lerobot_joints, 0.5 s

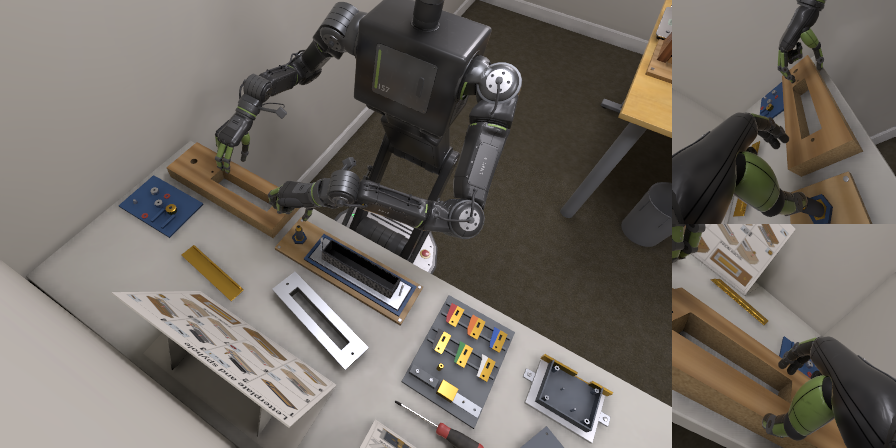R joints -21 35 21 132 34 -60 10, 395 -355 81, 30 0 -95, 95 1 30, 60, tips 15 9 124, 24 84 126, 6 85 126, -10 40 66, -21 39 59. L joints 52 15 -59 96 65 -61 -19, 453 -102 109, 10 -20 -98, -16 96 -21, 66, tips 15 -6 124, 24 -87 125, 6 -88 125, -10 -40 66, -21 -39 59. Torso joints 468. Base. Camera 947 337 1007, -48 -29 -83, -55 83 3
{"right_j1.pos": -21.3, "right_j2.pos": 34.7, "right_j3.pos": 21.3, "right_j4.pos": 132.5, "right_j5.pos": 34.1, "right_j6.pos": -60.2, "right_j7.pos": 10.4, "right_grip.pos": 63, "right_thumb_x.pos": 14.9, "right_thumb_y.pos": 9.1, "right_thumb_z.pos": 124.3, "right_index_x.pos": 23.6, "right_index_y.pos": 84.3, "right_index_z.pos": 125.6, "right_middle_x.pos": 6.1, "right_middle_y.pos": 84.5, "right_middle_z.pos": 125.8, "right_ring_x.pos": -9.7, "right_ring_y.pos": 40.5, "right_ring_z.pos": 65.7, "right_little_x.pos": -21.0, "right_little_y.pos": 39.5, "right_little_z.pos": 59.2, "left_j1.pos": 52.3, "left_j2.pos": 15.2, "left_j3.pos": -58.9, "left_j4.pos": 95.7, "left_j5.pos": 64.6, "left_j6.pos": -60.9, "left_j7.pos": -18.6, "left_grip.pos": 69, "left_thumb_x.pos": 15.0, "left_thumb_y.pos": -6.2, "left_thumb_z.pos": 124.4, "left_index_x.pos": 23.9, "left_index_y.pos": -87.4, "left_index_z.pos": 125.4, "left_middle_x.pos": 6.1, "left_middle_y.pos": -87.6, "left_middle_z.pos": 125.3, "left_ring_x.pos": -9.7, "left_ring_y.pos": -40.0, "left_ring_z.pos": 65.7, "left_little_x.pos": -21.5, "left_little_y.pos": -39.2, "left_little_z.pos": 59.3, "t1.pos": 467.7, "forward.pos": 0.0, "left.pos": 0.0, "turn_left.pos": 0.0}

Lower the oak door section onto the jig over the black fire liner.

{"right_j1.pos": -21.4, "right_j2.pos": 34.7, "right_j3.pos": 21.3, "right_j4.pos": 132.7, "right_j5.pos": 34.1, "right_j6.pos": -60.4, "right_j7.pos": 10.4, "right_grip.pos": 63, "right_thumb_x.pos": 14.9, "right_thumb_y.pos": 9.0, "right_thumb_z.pos": 124.4, "right_index_x.pos": 23.4, "right_index_y.pos": 84.2, "right_index_z.pos": 125.6, "right_middle_x.pos": 6.1, "right_middle_y.pos": 84.8, "right_middle_z.pos": 125.8, "right_ring_x.pos": -9.7, "right_ring_y.pos": 40.5, "right_ring_z.pos": 65.5, "right_little_x.pos": -21.5, "right_little_y.pos": 39.5, "right_little_z.pos": 58.6, "left_j1.pos": 53.8, "left_j2.pos": 6.1, "left_j3.pos": -61.3, "left_j4.pos": 82.1, "left_j5.pos": 72.2, "left_j6.pos": -60.8, "left_j7.pos": -30.9, "left_grip.pos": 70, "left_thumb_x.pos": 15.2, "left_thumb_y.pos": -5.9, "left_thumb_z.pos": 124.4, "left_index_x.pos": 23.9, "left_index_y.pos": -86.9, "left_index_z.pos": 125.4, "left_middle_x.pos": 6.2, "left_middle_y.pos": -87.0, "left_middle_z.pos": 125.3, "left_ring_x.pos": -9.7, "left_ring_y.pos": -40.0, "left_ring_z.pos": 65.7, "left_little_x.pos": -21.5, "left_little_y.pos": -39.3, "left_little_z.pos": 59.8, "t1.pos": 467.7, "forward.pos": 0.0, "left.pos": 0.0, "turn_left.pos": 0.0}
